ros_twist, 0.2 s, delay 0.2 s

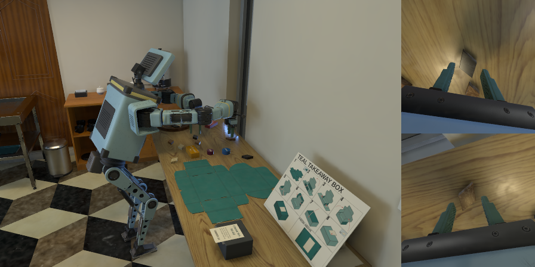R 642 -304 48, 0 0 -100, -29 -96 0, 52. L 445 -153 49, 0 1 -100, 76 -65 -1, 52. Base. Camera -517 -1827 880, 47 79 -40, 86 -51 0

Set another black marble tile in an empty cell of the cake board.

right_twist: {linear: {x: 0.000, y: 0.000, z: 0.000}, angular: {x: 0.00, y: 0.00, z: 0.00}}
right_gripper: {position: 0.052}
left_twist: {linear: {x: -0.002, y: 0.000, z: -0.050}, angular: {x: 0.00, y: 0.00, z: 0.00}}
left_gripper: {position: 0.052}
cmd_vel: {linear: {x: 0.000, y: 0.000}, angular: {z: 0.00}}
